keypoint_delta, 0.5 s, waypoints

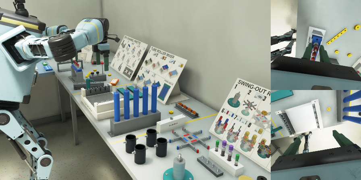R -174 415 1353, 0 100 0, 45 0 -89, 110. L -465 575 1973, -1 100 0, 88 1 47, 25. Base. Camera 1508, 0 38 93, 100 0 0

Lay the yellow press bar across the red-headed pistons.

R500500500 L505424506502501499500501502 B500500500
